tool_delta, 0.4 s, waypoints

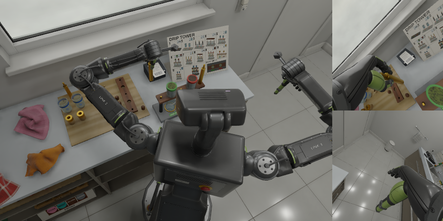R 603 806 628, -1 100 0, 93 1 37, 96, tips 15 -12 123, 21 106 124, 4 106 125, -13 107 122, -28 104 102. L -55 800 762, -1 100 1, 30 1 -95, 13, tips 15 -30 124, 24 -56 125, 6 -60 126, -10 -43 56, -22 -42 51. Base. Camera 1941, 2 85 52, 100 -3 0

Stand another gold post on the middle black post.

R499501500 L617559469500500518487t501485496i499506498m499509497r500500500l500500500 B500500500
